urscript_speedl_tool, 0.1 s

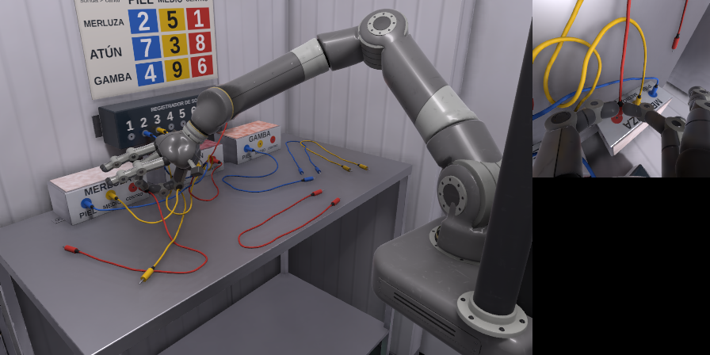R -305 418 936, -68 72 -12, -54 -62 -57, 4, tips 0 -16 158, 30 113 166, 0 12 160, -30 106 171. Base. Camera 475, -1 39 92, 100 2 0

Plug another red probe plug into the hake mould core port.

speedl(in_tool([-0.009, -0.005, 0.020, 0.00, 0.00, 0.00]), a=5)
rq_move(255)
set_thumb([0.000, 0.010, -0.005])
set_index([0.000, -0.033, 0.025])
set_middle([0.000, -0.010, -0.005])
set_ring([0.000, 0.000, 0.000])
set_base([0.000, 0.000, 0.00])
